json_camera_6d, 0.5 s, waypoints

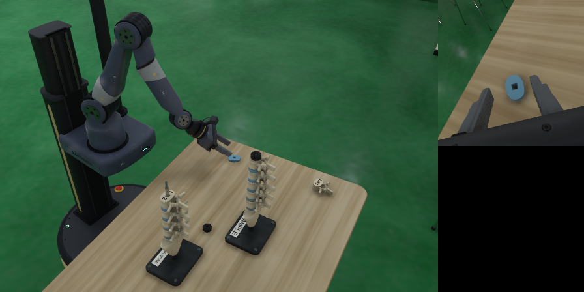R 32 7 1618, 75 47 45, 6 64 -77, 54. Base. Camera 1089, 0 -77 -63
{"arm": {"position": [0.032, 0.007, 1.618], "rotation": [0.653, -0.608, -0.452, 0.063, 0.638, -0.767], "gripper": 0.054}, "base": [0.000, 0.000, 0.000]}

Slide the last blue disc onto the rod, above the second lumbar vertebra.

{"arm": {"position": [0.061, 0.038, 1.646], "rotation": [0.653, -0.608, -0.452, 0.063, 0.638, -0.767], "gripper": 0.054}, "base": [0.000, 0.000, 0.000]}
